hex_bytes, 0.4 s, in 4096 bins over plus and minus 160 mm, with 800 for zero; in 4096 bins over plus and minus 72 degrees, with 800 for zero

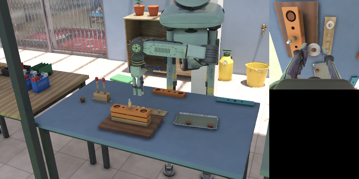R -11 653 1415, 0 100 1, 44 -1 90, 40. Base. Camera 826, -2 42 91, 100 6 0

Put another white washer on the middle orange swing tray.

8EF4AA7338027F97EAB29800800800
